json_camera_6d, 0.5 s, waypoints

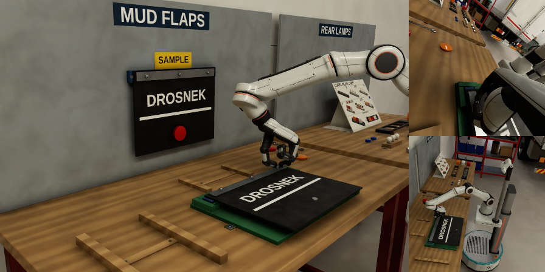R 262 113 1320, -2 97 24, 99 -2 16, 0, tips 23 50 155, 26 79 157, 9 63 93, -14 59 83, -31 58 75. Base. Camera 460, 1 -97 -23
{"arm": {"position": [0.262, 0.113, 1.320], "rotation": [-0.158, -0.245, 0.957, 0.987, -0.019, 0.159], "gripper": 0.000, "thumb": [0.023, 0.050, 0.155], "index": [0.026, 0.079, 0.157], "middle": [0.009, 0.063, 0.093], "ring": [-0.014, 0.059, 0.083], "little": [-0.031, 0.058, 0.075]}, "base": [0.000, 0.000, 0.000]}

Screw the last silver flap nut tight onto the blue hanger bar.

{"arm": {"position": [0.260, 0.116, 1.322], "rotation": [0.766, -0.136, 0.629, 0.643, 0.192, -0.742], "gripper": 0.000, "thumb": [0.026, 0.061, 0.150], "index": [0.028, 0.070, 0.152], "middle": [0.009, 0.064, 0.090], "ring": [-0.014, 0.061, 0.080], "little": [-0.031, 0.059, 0.073]}, "base": [0.000, 0.000, 0.000]}
